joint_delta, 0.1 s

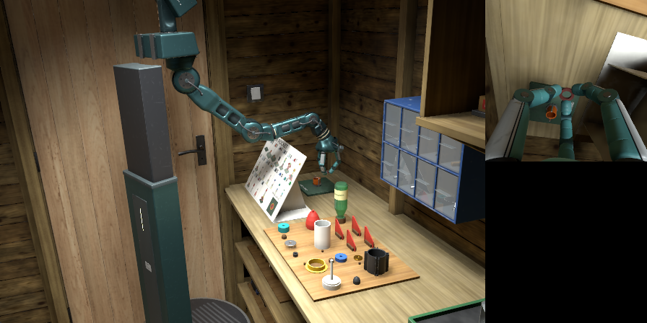R joints 26 41 60 -13 -63 -163, 589 -277 938, -2 -2 -100, -74 67 0, 20, tips 0 -18 152, 17 10 152, -16 9 152. Torso joints 754. Base. Camera -850 -1470 1627, 60 74 -32, 76 -64 -5

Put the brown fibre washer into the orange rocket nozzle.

R447522427520562485485t500504498i493497497m506496497 B500500500
